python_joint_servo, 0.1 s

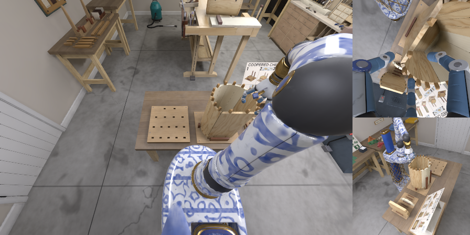R joints 31 4 -6 107 2 67 -40, 367 -227 408, 3 1 -100, 100 2 3, 73, tips 0 -45 146, 38 22 146, -38 22 146. Torso joints 581. Base. Head 0 58. Camera 9 152 861, 53 0 -85, 0 -100 0
arm.servo_j([0.550, 0.078, -0.111, 1.868, 0.040, 1.176, -0.694])
arm.gripper.move(0.073)
arm.move_thumb(0.000, -0.045, 0.146)
arm.move_index(0.038, 0.022, 0.146)
arm.move_middle(-0.038, 0.022, 0.146)
torso.move(0.581)
base.move(0.000, 0.000, 0.000)
head.move(0.001, 1.013)

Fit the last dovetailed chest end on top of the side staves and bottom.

arm.servo_j([0.550, 0.080, -0.111, 1.866, 0.040, 1.177, -0.694])
arm.gripper.move(0.074)
arm.move_index(0.039, 0.022, 0.146)
arm.move_middle(-0.039, 0.022, 0.146)
base.move(-0.003, -0.033, -0.001)
